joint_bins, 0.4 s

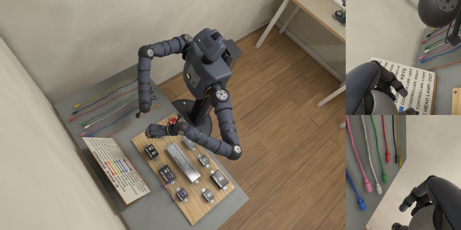R joints 110 -8 -129 78 135 -115 125, 375 -54 104, -77 -17 -61, 24 -97 -3, 10, tips 15 29 125, 15 65 126, 6 44 74, -10 40 66, -21 39 59. L joints 83 75 -69 123 75 -49 5, 532 246 215, 42 0 -91, -66 68 -30, 10, tips 15 -29 124, 15 -65 125, 6 -43 74, -10 -40 66, -21 -39 59. Torso joints 641. Base. Camera 758 652 1448, -29 -34 -89, -89 44 12

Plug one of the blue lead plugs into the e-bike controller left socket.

100 134 127 129 120 127 145 26 128 128 128 128 128 128 128 128 128 128 128 128 128 128 128 124 130 125 141 113 131 135 27 128 128 128 128 128 128 128 128 128 128 128 128 128 128 128 129 128 128 128
